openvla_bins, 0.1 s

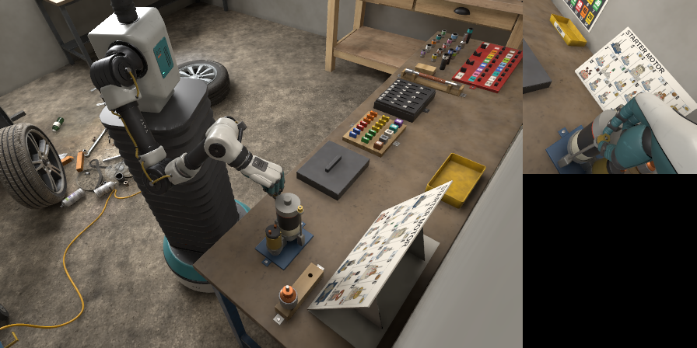R 38 49 996, 21 69 69, 94 5 -34, 1, tips 16 35 124, 17 57 126, 6 44 67, -9 40 59, -21 40 53. Base. Camera 970, -10 -67 -73

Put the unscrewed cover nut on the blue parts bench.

128 128 128 124 109 108 0 128 128 128 128 128 128 128 128 127 127 129 128 128 128 127 128 128 128
